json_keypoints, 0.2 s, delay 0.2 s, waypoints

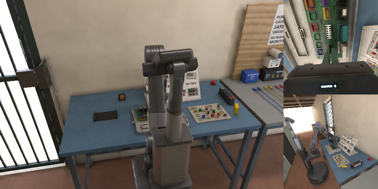R 502 -121 870, 0 0 -100, 100 1 0, 4. Base. Camera -721 185 1771, 84 -12 -53, -16 -99 -3
{"arm": {"points": [502.4, -121.0, 989.7, 490.1, -120.8, 869.7, 514.3, -120.7, 869.7]}, "base": [0.0, 0.0, 0.000]}

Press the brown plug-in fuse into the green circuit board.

{"arm": {"points": [502.0, -121.0, 975.7, 492.2, -120.8, 855.7, 512.2, -120.7, 855.7]}, "base": [0.0, 0.0, 0.001]}
